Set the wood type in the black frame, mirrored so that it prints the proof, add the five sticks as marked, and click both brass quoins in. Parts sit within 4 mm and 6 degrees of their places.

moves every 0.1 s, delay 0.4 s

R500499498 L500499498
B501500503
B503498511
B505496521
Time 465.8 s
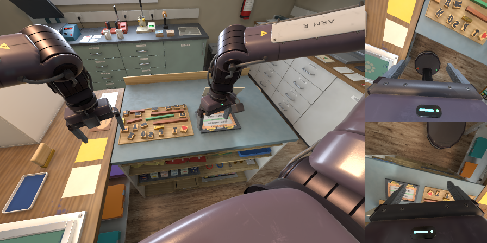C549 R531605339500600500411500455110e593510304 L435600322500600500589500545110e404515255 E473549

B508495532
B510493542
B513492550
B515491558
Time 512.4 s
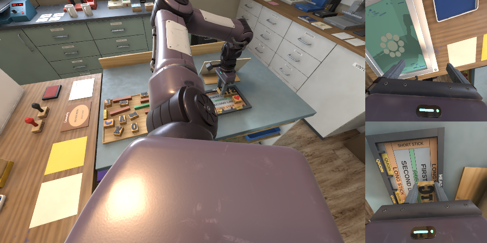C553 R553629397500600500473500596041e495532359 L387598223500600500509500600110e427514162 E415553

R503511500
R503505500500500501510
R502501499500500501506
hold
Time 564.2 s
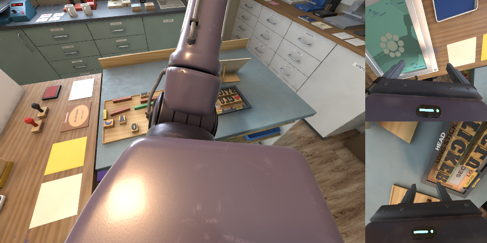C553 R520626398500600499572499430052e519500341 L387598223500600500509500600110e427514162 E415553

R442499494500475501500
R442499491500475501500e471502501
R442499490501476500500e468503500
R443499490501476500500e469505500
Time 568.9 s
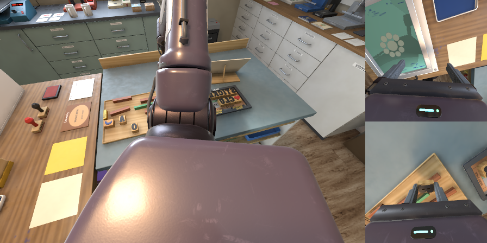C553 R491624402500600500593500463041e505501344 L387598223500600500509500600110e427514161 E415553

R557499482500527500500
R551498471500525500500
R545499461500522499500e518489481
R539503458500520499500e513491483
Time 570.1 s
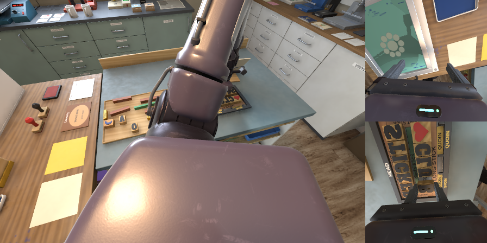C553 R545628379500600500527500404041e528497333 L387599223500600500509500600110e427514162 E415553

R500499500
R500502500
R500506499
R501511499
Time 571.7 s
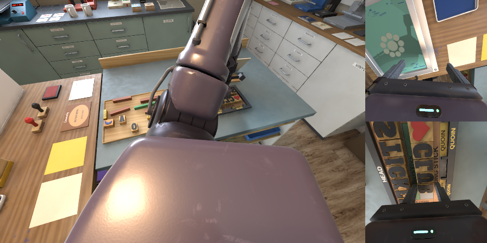C553 R546635379500600500527500404047e530502338 L387598223500600500509500600110e427514162 E415553

R459487510500488501500
R447497513500484500500
R443500514500483500500
R443500512500483500500
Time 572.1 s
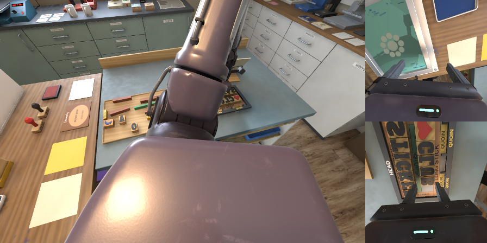C553 R543627381500600500531500405047e527497334 L387598223500600500509500600110e427514162 E415553

R443499509500482500500
R443499507500482501500
R443499505501482501500
R442499503501482500500
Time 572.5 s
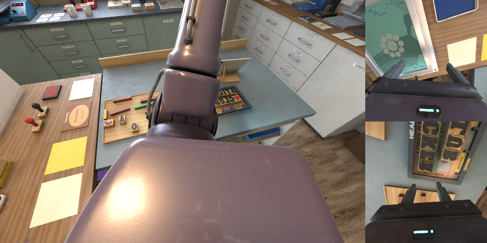C553 R520625387500600500552500415052e518495336 L387599223500600500509500600110e427514162 E415553

R442499500500482500500e473505507
R442499495500481501500e473505506
R442499492500481501500e474505504
R444499486500481500500e477506503
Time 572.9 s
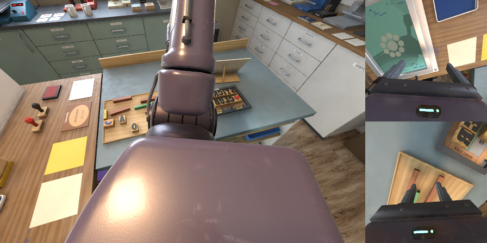C553 R494625390500600500574500433052e509496339 L387598223500600500509500600110e427514162 E415553

R446499481500481500500e483508504
R448498475500481501500e489509506
R451498468500482501500e488508505
R455499463500482501500e488509505
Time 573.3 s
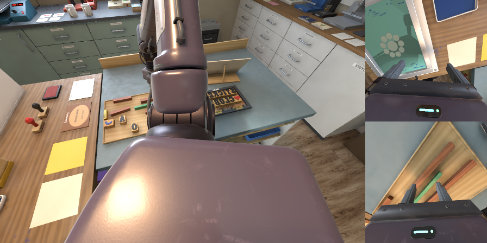C553 R468625388500600500590500456052e498498341 L387599223500600500509500600110e427514162 E415553

R458499459500483500500e487510506
R459498458501483500500e482510504
R459499457500483501500e477509501
R461501458500483501500e474511500
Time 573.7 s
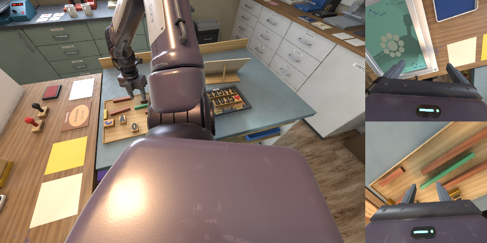C553 R445625376500600500599500484052e492501343 L387598223500600500509500600110e428513162 E415553

R463502460500484500500e471513499
R472505470500489500500e475514500
R486508485500495501500
R497507495499498501500
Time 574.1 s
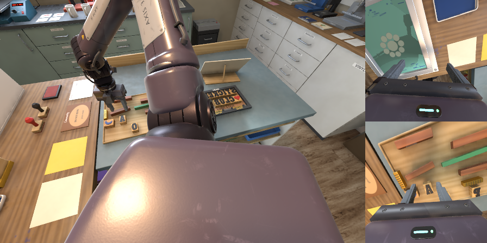C553 R427625358500600500600500510052e485504344 L387598223500600500509500600110e428514162 E415553

hold
R501499499
hold
hold
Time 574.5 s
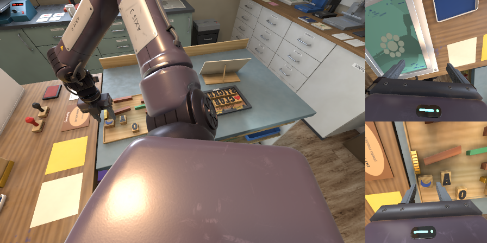C553 R417629348500600500597499524052e477509344 L388599223500600500509500600110e428513162 E415553

hold
R501502499
R501505499
R501509499
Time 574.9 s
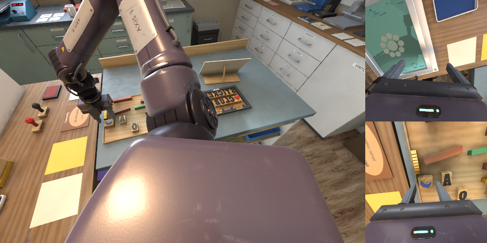C553 R417629348500600500597500524052e476510344 L387598223500600500509500600110e428513162 E415553

R501512500
R501512500
R501509499501500500483
R501505498
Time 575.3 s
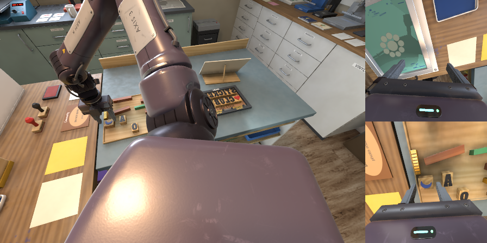C553 R416631348500600499597500524052e475510345 L387598223500600500509500600110e428513162 E415553

hold
hold
hold
hold
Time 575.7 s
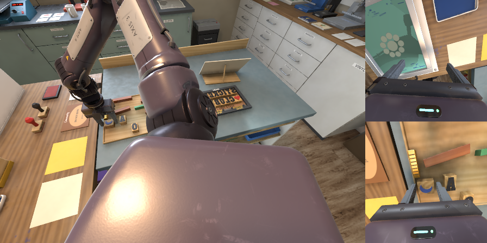C553 R417636348500600500597500524052e473513345 L388599223500600500509500600110e428513162 E415553

R502498500
R501492500500500500494
R501485499
R503475500
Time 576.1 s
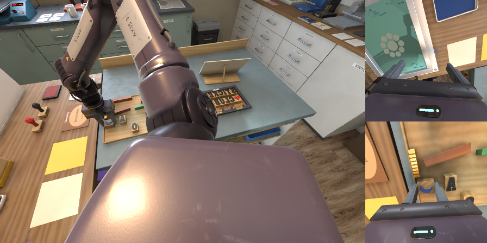C553 R416636348500600500597500524041e472513345 L388598223500600500509500600110e428513162 E415553

R508468505500497500500
R523476520500490500500
R539488534500484500500
R547496540500481500500e529491502
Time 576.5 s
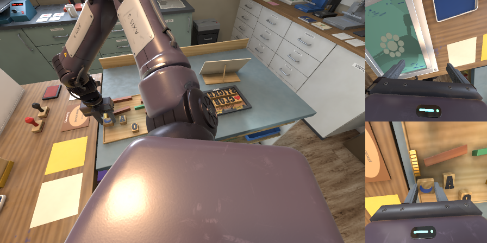C553 R417632348500600500597500524041e474512345 L388599223500600500509500600110e428513162 E415553

R549499541500479500500e523490498
R549499539500479500500e519490496
R551499537501479500500
R553499535501478500500
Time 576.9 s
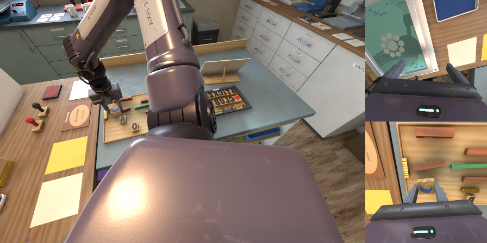C553 R428624359500600500591500541041e486506346 L388599223500600500509500600110e428513162 E415553

R555499532500478500500
R557499530501477499500
R558499527501477499500
R559499521500477500500
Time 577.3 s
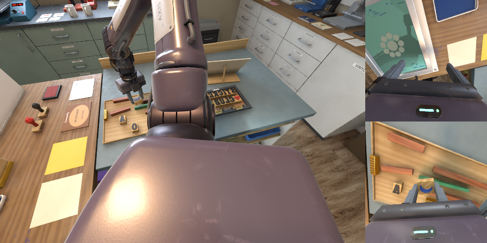C553 R450624376499600500574501568041e497501344 L387599223500600500509500600110e428514162 E415553

R561499515500477500500
R563499506501477500500
R563499498500478500500e503495494
R562499488500479500500
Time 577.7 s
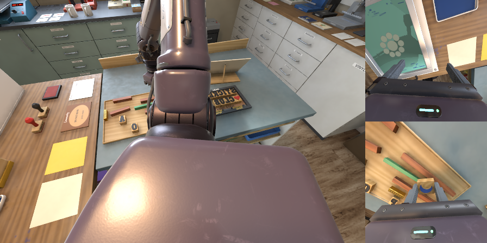C553 R475624389500600500546500589041e502498341 L387599223500600500509500600110e427514162 E415553

R561499481500480499500
R560500477500481499500
R559500476500482500500
R555503477500483500500
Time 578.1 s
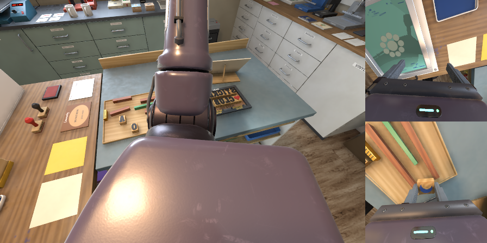C553 R502624391500600500513500599041e505495338 L387598223500600500509500600110e427513162 E415553

R548507480500485500500
R530510487499490500500
R512510495
R502506499
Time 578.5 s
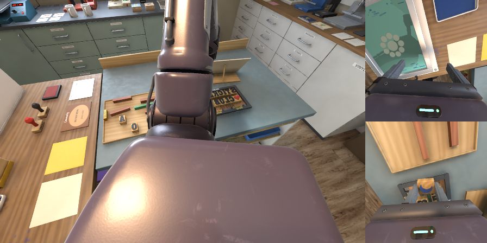C553 R527624381500600500485500599041e507493336 L387598223500600500509500600110e427514162 E415553

hold
hold
hold
R502503499
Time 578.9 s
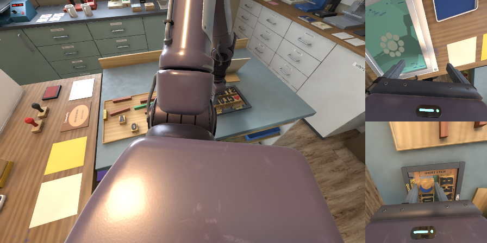C553 R538628377500600499473501596041e509496339 L387598223500600500509500600110e427514162 E415553

R502508499
R502514500501499500500
R502516500
R502511499
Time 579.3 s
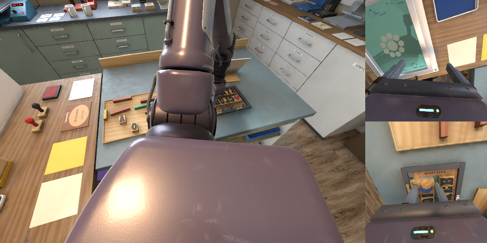C553 R538628377500600500473500596041e510497340 L387598223500600500509500600110e427514162 E415553

R503505499500501500510
R503501499500501500506
R502500499500500500500
hold
